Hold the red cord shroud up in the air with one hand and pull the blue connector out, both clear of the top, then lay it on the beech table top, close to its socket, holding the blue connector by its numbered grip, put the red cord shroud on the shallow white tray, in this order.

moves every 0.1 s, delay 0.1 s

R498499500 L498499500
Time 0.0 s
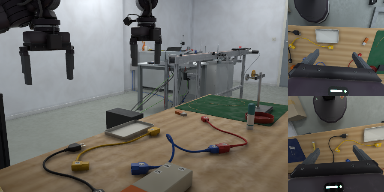C512 R435530429500600500568500574110e350506426 L501524489500600500568500574110e471406538

R503497500498497498500 L502498496496501498500
R510494499496491496500 L508496490491503496500
R516491498493485494500 L514494484485506493500
R522487498490480492500 L519492479480507490500
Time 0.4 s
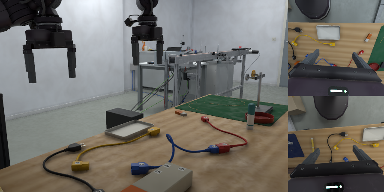C512 R440527428506600494557501582110e352505424 L505523485506599487572505570110e469409545

R528484498487476490500 L523489475475508489500e485526536
R532482498486473488500 L525487471472510488500e486526529
R534481498486471488500 L526486468471511486500e490525520
R534481498486471488500 L526485468470510486500
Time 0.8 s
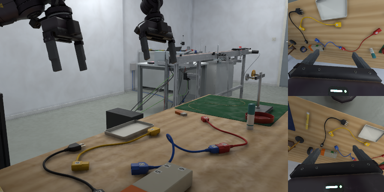C512 R454520427527594480522514597110e358503416 L516518472517583447583517553110e463419558

R534481498486471487500 L526484469469510487500
R534480500486471487500 L526483470470511486500
R532480501485472489500 L526484474475513485500
R528482502485474490500 L525487476482515484500
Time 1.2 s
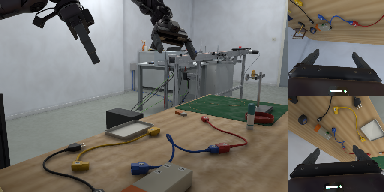C512 R470512427553582478483536592110e363498406 L529512459518548414594517529110e461444562

R523483503484476491500 L520490476491517485500e508557470
R517485503483479493500 L512495480504517486500e517530465
R513486503483481494500 L509498485513516485460e523509464
R511486504483481494500 L508498489517516485460e525499461
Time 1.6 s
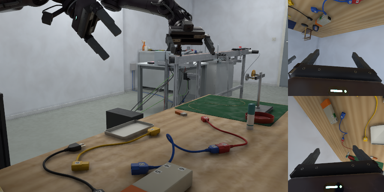C512 R479505429569569479460561569110e368490394 L537510450505547412600495503110e467459548

R511486506482480495500 L508498491518517486460
R513486507481480495500 L509499492518517485500
R514485507479478494500 L512499491520518483500
R515483507477476493500 L513499489521519483460
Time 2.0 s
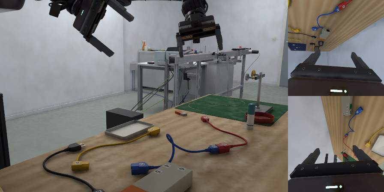C512 R486499432580557483450580532110e374476382 L542511446497570428593476473089e477453530

R515483507477476493500 L514498488522520482460
R514484508477476494500 L514498489522520482474
R512484508477476494500 L514498490521519482500
R510485508479478494460 L513499492519518484500
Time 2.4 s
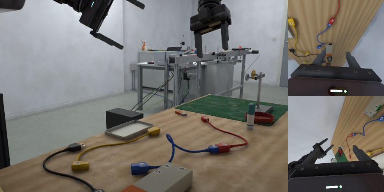C512 R493492435589545496455588482110e379458374 L549511441500589455571469437053e482441504

R507489505483483495460 L510497494516514486500
R504493502486487496460 L508492493512510488500
R502493502487489497460 L504498496510509491500
R502493501485487496463 L505498497511510491500
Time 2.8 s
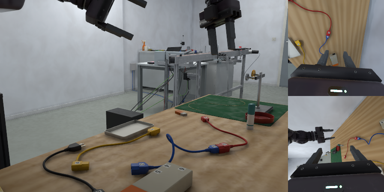C512 R496489436591540507468582452078e381448372 L555510438509596473552472420049e478435482

R502494496479484495500 L505499497513512490500
R500493492475481494500 L505499495512512489500
R499493491473480494500 L504500496510509491500e495501489
R499494492473480494500 L501499499507505494500e497500493
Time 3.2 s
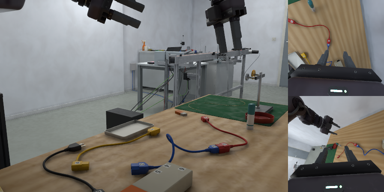C512 R497486434591537518492559420056e380436370 L560510435520597488534481408049e475434476

R499494493473480494500 L498499502503502497500
R499494493473480494500e500471502
R499494493474481494500
R499495493476482494500
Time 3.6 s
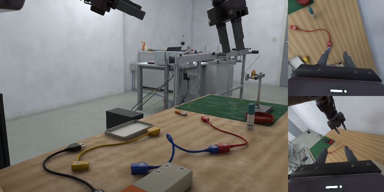C512 R497484430587539530523521405056e380424370 L560510435522597490532483407049e475434476

R498496493479484495500
R498496494483488496500
R498497496487491497500
R498498498491494499500
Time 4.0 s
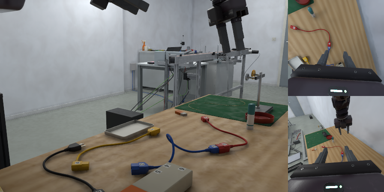C512 R497483428583543536542493410056e380417372 L560510435522597490532483407049e475434476

R498498499
hold
hold
R498499500500500499500
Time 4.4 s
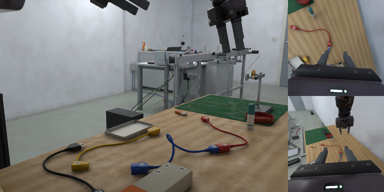C512 R497483427582544536544490411056e380416372 L560510435522597490532483407049e475434476

hold
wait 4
R497499500
R497498500
R497498500
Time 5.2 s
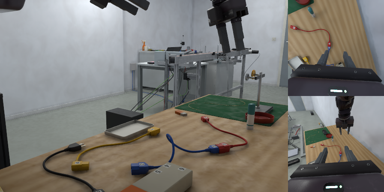C512 R497483428583543536544490411056e380416372 L560510435522597490532483407049e475434476

hold
hold
hold
R498501500 L495500502
R498505500e502507501 L495504502e499508497
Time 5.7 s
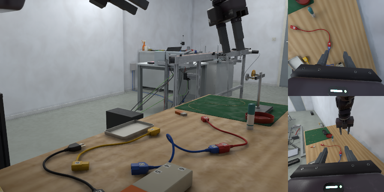C512 R497483428583543536544490411056e379416372 L560510435522597490532483407049e475434476

R498509500e502512501 L494509502e499513498
R498514500e502517501 L494514502e499518498
R499518500e502520501 L495518502e498522497
R499521500e503523501 L495521502e498524497
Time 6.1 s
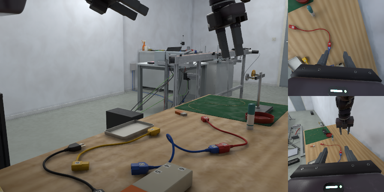C512 R497488428583543536544490411056e380422372 L560515435522597490532483407049e475440476

R498521500e502523501 L495520501e498523497
R497519500e502521501 L495518501e499522497
R498517500e501520501 L495516502e499521498
R498517500e502522501 L495516502e499522498
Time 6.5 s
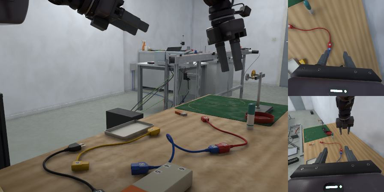C512 R497498428583543536544490411056e380431372 L560525435522597490532483407049e475449476

R498518500e501523501 L495518502e499524497
R498519500e501523501 L495519502e498524497
R499518500e502522501 L495518502e499523497
R499519500e502522501 L495518502e499523498
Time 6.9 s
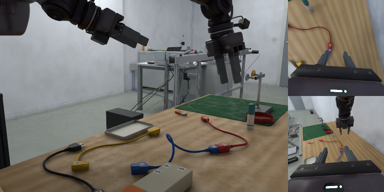C512 R497507428583543536544490411056e380440372 L560534435522597490532483407049e475458475

R498520500e502523501 L495520502e499524498
R498519500e501523500 L495518502e499523498
R498519500e501523500 L495518502e499523497
R498519500e502522501 L495518502e498523497
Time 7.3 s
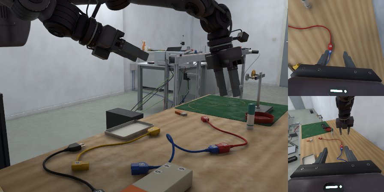C512 R497516428583543536544490411056e380449372 L560543435522597490532483407049e475467476

R498517500e502520501 L495518502e499522497
R498517500e502520501 L496516502e499521498
R498517500e501520501 L495516502e499521498
R498517500e501521501 L495516502e499522498
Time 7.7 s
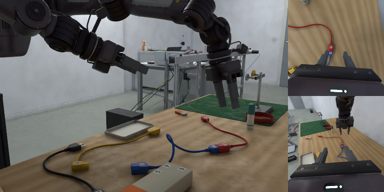C512 R497524427583543536544490411056e380457372 L560551435522597490532483407049e475476475

R498519500e502523501 L496519502e499523498
R499519500e502522501 L496519502e499523498
R499518500e502522501 L495518501e499523497
R498519500e501523501 L495518501e499523497
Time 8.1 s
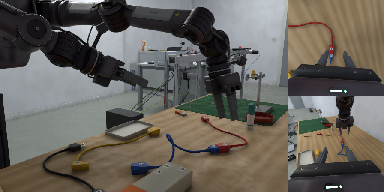C512 R497533427583543536544490411056e380466372 L560560435522597490532483407049e475485475

R498519500e501523501 L495519502e499523498
R498519500e502522501 L496519502e499523498
R499517500e501521501 L496516502e499522498
R499513500e500518501 L496512502e499519498
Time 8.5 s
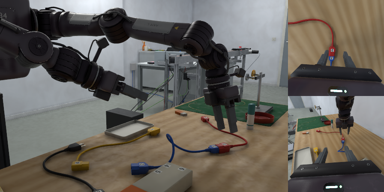C512 R497542428583543536544490411056e380475372 L560569435522597490532483407049e475493476

R498507500e500513501 L496507502e499514498
R498502500 L495502502
hold
hold
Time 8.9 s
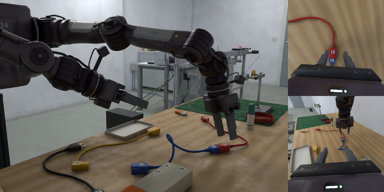C512 R497545427583543536544490411056e379478372 L560572435522597490532483407049e475496476

hold
hold
L495506503
L495513504501500500500
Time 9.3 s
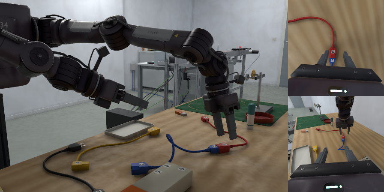C512 R497545427583543536544490411056e380478372 L560572435522597490532483407049e475496476

L495516505
L494515503
L494512503
L495507503
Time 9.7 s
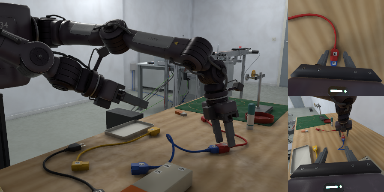C512 R497545427583543536544490411056e380478372 L559580436522597491532484407049e475500476

L496502503
hold
hold
L496499502501500500460
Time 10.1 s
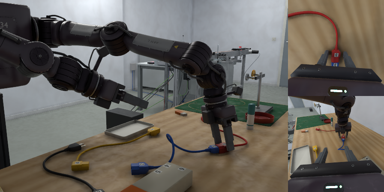C512 R497545428583543536544490411056e380478372 L559581436522597491532484407049e475500476

L496499502501500500460
L495499501500501500460
L495498501499501499460
L496498502500500499470
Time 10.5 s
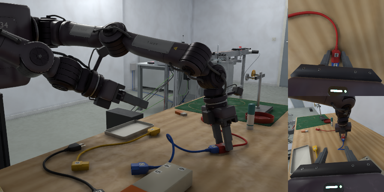C512 R497545427583543536544490411056e380478372 L559581437522597491532484406029e475500476

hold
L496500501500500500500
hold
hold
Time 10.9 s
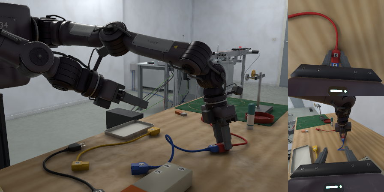C512 R497545427583543536544490411056e380478372 L559581437522597491532484406028e474501476

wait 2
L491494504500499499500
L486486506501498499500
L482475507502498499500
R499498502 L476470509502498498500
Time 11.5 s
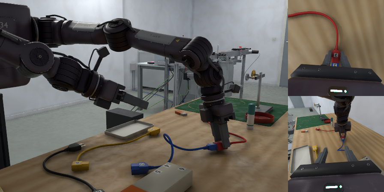C512 R497545427583543536544490411056e380478372 L557577438523597493533485407029e479493487

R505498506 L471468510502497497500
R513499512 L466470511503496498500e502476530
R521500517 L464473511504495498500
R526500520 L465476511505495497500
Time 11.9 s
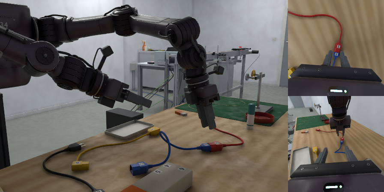C512 R501545431583543536544490411056e385480376 L544564443528596497538486408012e481481504

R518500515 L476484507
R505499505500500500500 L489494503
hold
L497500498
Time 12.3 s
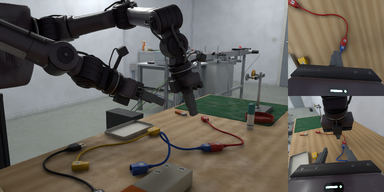C512 R508545436582543536545490411056e389482380 L537558445531595502541488409000e481479508

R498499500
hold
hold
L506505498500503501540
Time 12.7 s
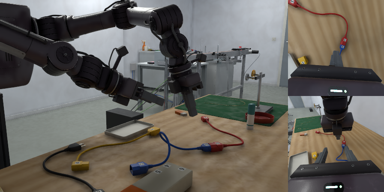C512 R508545436582543536545490411056e389482380 L537558445530595502541489409000e481479507

L514512494500506503540
L521518491500508504540
L525521490500509504540
L524521491500508504540
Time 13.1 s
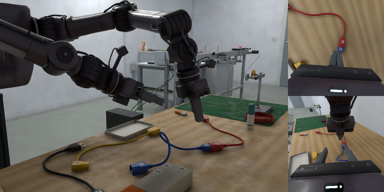C512 R508545436582543536544490411056e389482380 L544565442525597499532491406015e481484497

L521517492499507504528
L515513495499506503500
L509508496500505501500
L504502498
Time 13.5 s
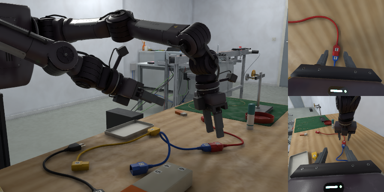C512 R508545436582543536545490411056e389482380 L554573439519598497523492403050e476494479

L499498499
L497498502499500499500
hold
R499499500
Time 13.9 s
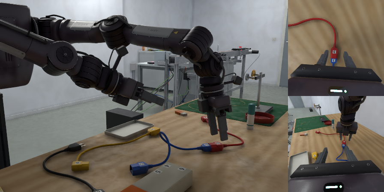C512 R508545436582543536545490411056e389482380 L555573438519598496521492403050e475495477

L495500501
L495505501
L496511503
L497514503
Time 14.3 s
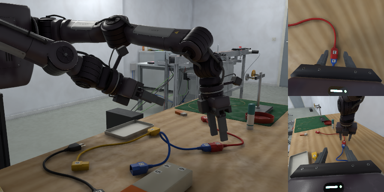C512 R508545436582543536545490411056e389482380 L555575438519598496521492403050e475497477

L497514503
L496510502
L496506502
L496502502500500500500
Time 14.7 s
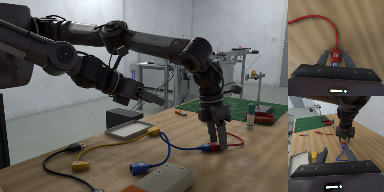C512 R508545436582543536545490411056e389482380 L556581438519598496521492403050e474500475

hold
hold
L496499502500500500460
L495499502500500500460
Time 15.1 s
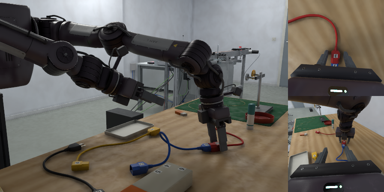C512 R508545436582543536545490411056e389482380 L556582438519598496521492403050e474501474

L495498501500500500460
L496498502500500499460
L496499502500500499471
hold
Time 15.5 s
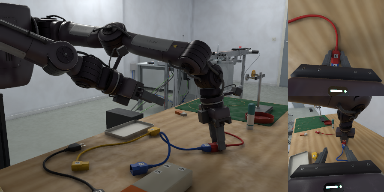C512 R508545436582543536545490411056e389482380 L556582438519598496521492403028e474501475

L495499502
hold
hold
hold
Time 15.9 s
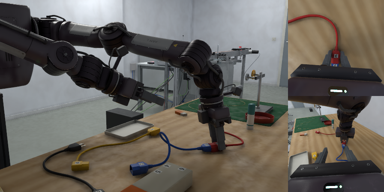C512 R508545436582543536545490411056e389482380 L556582438519598496521492403028e474501475

hold
L492493504500499499500
L488485505500497499500
L484475506500497499500
L480471507501496498500
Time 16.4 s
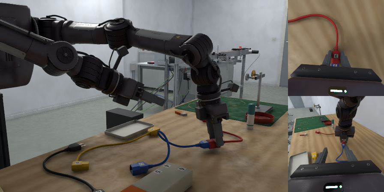C512 R508545436582543536545490411056e389482380 L552576440521598497525492403028e479494486

L475468508501494497500
R499499500 L471468508501493496500e504478532
R503499503 L469470509501493495500e500472526
R507499508 L467473510501492496500e497471518
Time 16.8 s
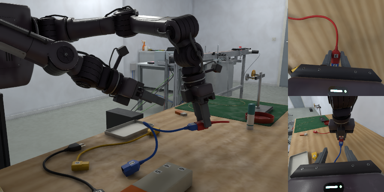C512 R509545437582543536545490411056e389482381 L541562443528596500534490406028e481483504

R510499510 L470476510501492497500e496476511
R511498510 L474479508502493497500e495480506
R509499507 L480484506502495498500e495484502
R505499505 L485488504501496498500e497490500
